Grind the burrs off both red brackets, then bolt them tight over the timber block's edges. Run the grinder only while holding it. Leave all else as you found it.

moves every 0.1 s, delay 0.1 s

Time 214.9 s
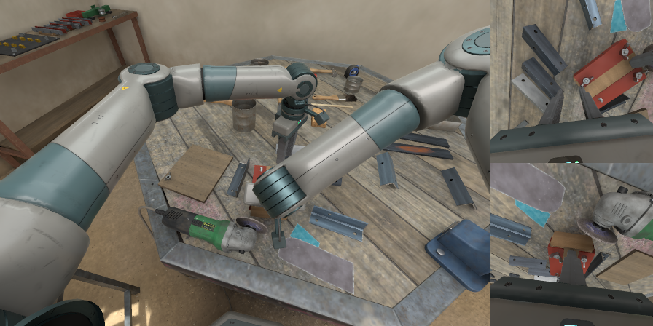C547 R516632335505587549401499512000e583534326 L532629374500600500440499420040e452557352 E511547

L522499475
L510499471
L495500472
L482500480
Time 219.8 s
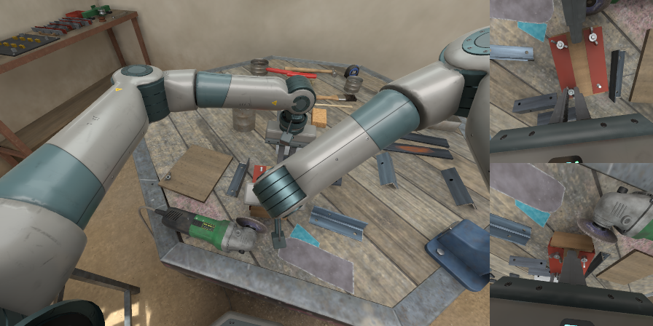C547 R516632335505587549401499512000e583534326 L528632363501600500406501534014e444558353 E511547

L499499500500543501500
L499499500500526501500
hold
hold
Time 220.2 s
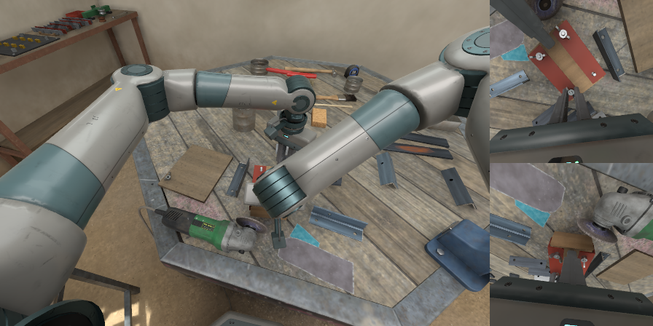C547 R516632335505587549401499512000e583534326 L528632363500600500423501563015e444558353 E511547

hold
hold
L499500501501516501500
L499500501501525501500
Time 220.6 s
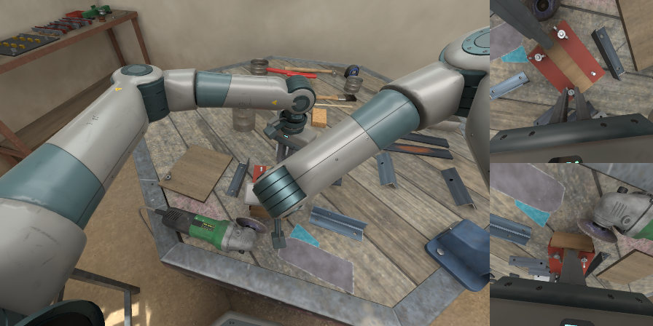C547 R516632335505587549401499512000e583534326 L528632363500600500425501566015e444557353 E511547

L499500501501525501500
hold
hold
hold
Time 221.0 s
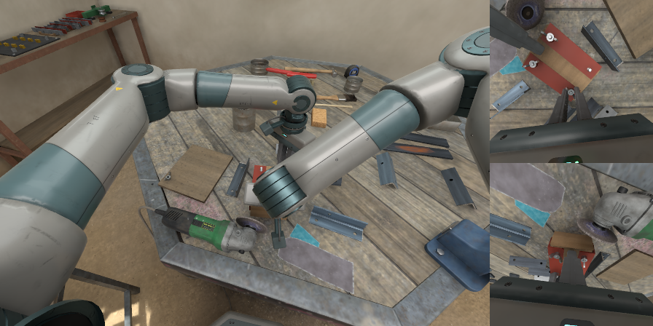C547 R516632335505587549401499512000e583534326 L528632363500600500437500578016e444557353 E511547

hold
hold
L499500500500505500523
hold
hold
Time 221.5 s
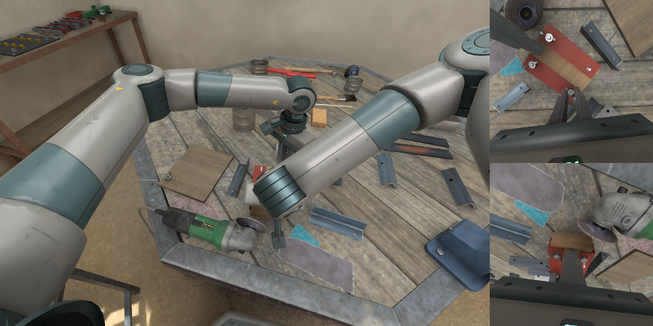C547 R516632335505587549401499512000e583534326 L528632363500600500439500579037e444557353 E511547

hold
L500495499
L500488500
L496479500501499500500
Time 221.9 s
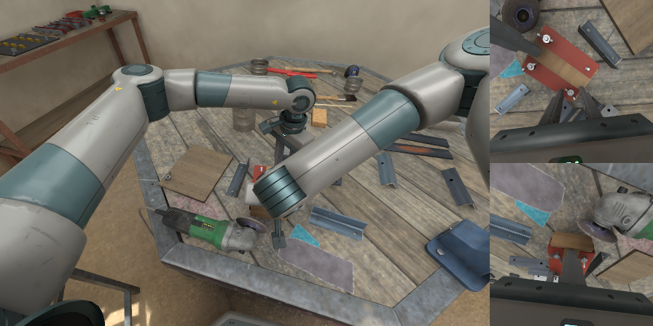C547 R516632335505587549401499512000e583534326 L528631363500600500441500581039e444557353 E511547

L489471500501498500500
L475471500500495500497e476481501
L458477500500492500500e460485500
L442486501500488500500e445490497
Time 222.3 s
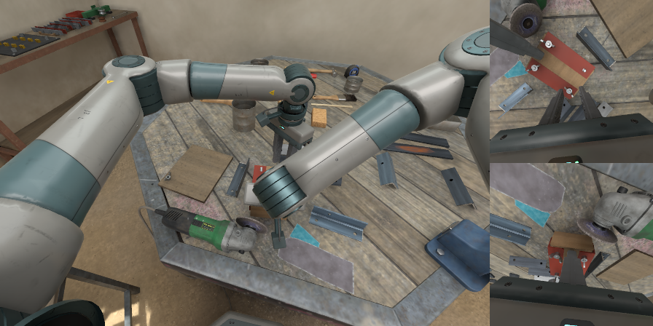C547 R516633335505587549401499512000e583534326 L524623363500600500439500579036e437551353 E511547

L430495501499486500500e434497493
L423499502499484500496e428500489
L421501502499484500500e425500484
L420500502500484501500
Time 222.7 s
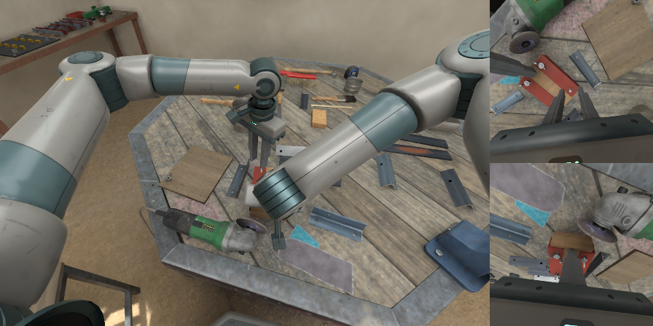C547 R516633335505587549401499512000e583535326 L502622364501600500427500568032e415551349 E511547

L421501501500484501500
L421500501500484501495
L421501501499484500500
L420501502499484500500
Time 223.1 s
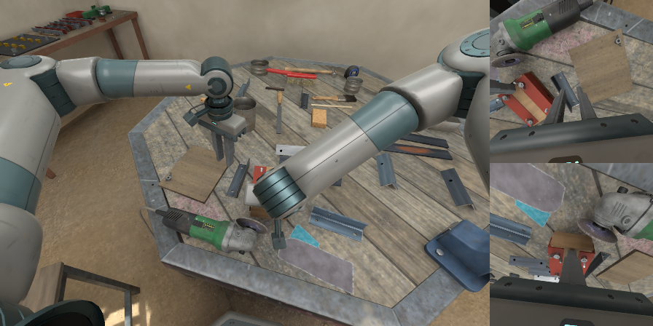C547 R516633335505587549401499512000e583534326 L476622365500600501416500554027e391551340 E511547

L421501502499484501500
L424504501500485501496e444501460
L430510501500487501500e451502462
L440518500500490501500
